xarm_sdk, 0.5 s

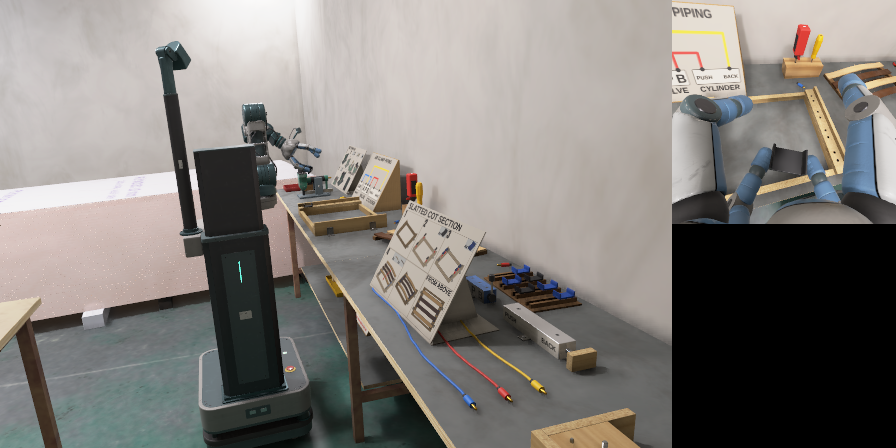R 298 -412 299, -27 -75 -61, -65 61 -46, 93, tips 0 -62 157, 93 0 158, 0 50 158, -33 0 159. Base. Camera -1997 53 597, 94 -23 -25, -26 -96 -7
arm.set_servo_cartesian([298.4, -412.1, 299.5, -143.0, -40.7, -159.1])
arm.set_gripper_position(494)
arm.move_thumb(0.0, -61.9, 157.5)
arm.move_index(93.2, 0.0, 157.6)
arm.move_middle(0.0, 50.3, 158.4)
arm.move_ring(-32.9, 0.0, 158.7)
base.move(0.0, 0.0, 0.0)

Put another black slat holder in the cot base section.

arm.set_servo_cartesian([238.0, -414.4, 287.6, -142.9, -40.6, -181.5])
arm.set_gripper_position(415)
arm.move_index(93.1, 0.0, 157.6)
arm.move_middle(0.0, 31.4, 154.4)
arm.move_ring(-20.4, 0.0, 154.9)
base.move(0.2, 0.0, 0.0)
